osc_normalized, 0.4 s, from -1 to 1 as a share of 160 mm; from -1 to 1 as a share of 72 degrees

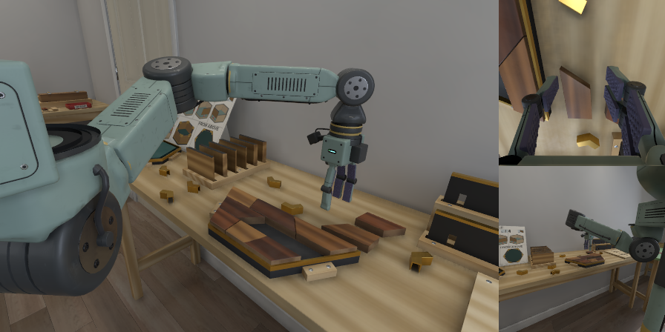R 725 -121 80, -1 0 -100, 99 -13 -1, 60. Camera 175 -309 377, 72 58 -38, 63 -78 2

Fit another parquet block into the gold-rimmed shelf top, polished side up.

[0.309, -0.438, -0.072, -0.002, -0.004, -0.011, 0.00]
